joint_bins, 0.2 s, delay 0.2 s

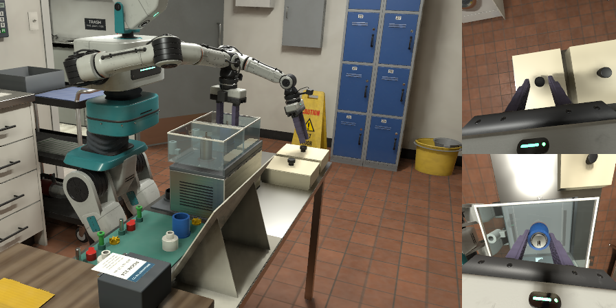R joints 105 -2 -104 79 108 -79 0, 435 72 223, 0 0 -100, 97 -23 0, 52. L joints 89 51 -110 55 102 -53 1, 635 481 118, 34 -1 -94, -2 -100 0, 50. Torso joints 359. Base. Camera 1041 -1440 687, -34 88 -32, 93 37 3

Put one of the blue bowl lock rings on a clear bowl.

131 127 124 128 133 132 209 79 128 128 128 128 128 128 128 99 128 128 128 128
